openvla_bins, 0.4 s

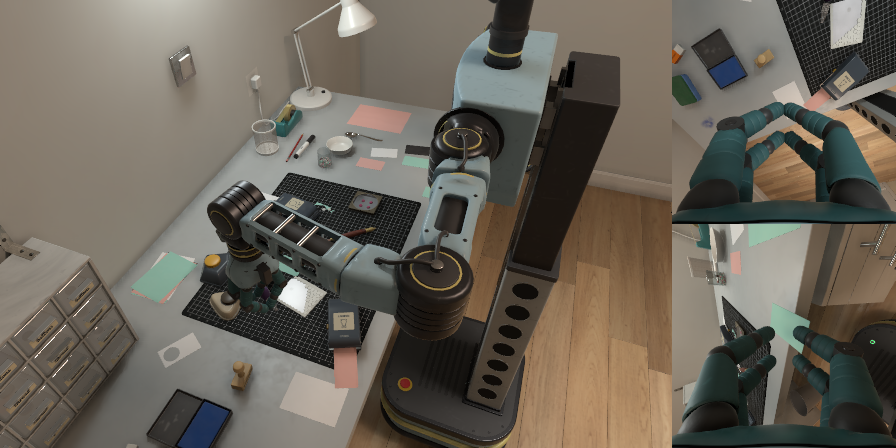R 367 -111 1448, -73 26 63, 63 61 47, 18, tips 18 -17 131, 19 17 131, -19 18 131, -19 -17 131. L -136 136 864, 4 71 70, 74 -49 46, 0, tips 18 6 130, 19 -7 131, -19 -6 130, -19 7 130. Camera 1740, -4 -72 -70

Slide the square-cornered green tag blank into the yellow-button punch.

140 138 132 124 131 137 42 128 128 128 128 128 128 128 128 128 128 128 128 128 128 128 128 128 128 0 128 128 128 128 128 128 128 128 128 128 128 128
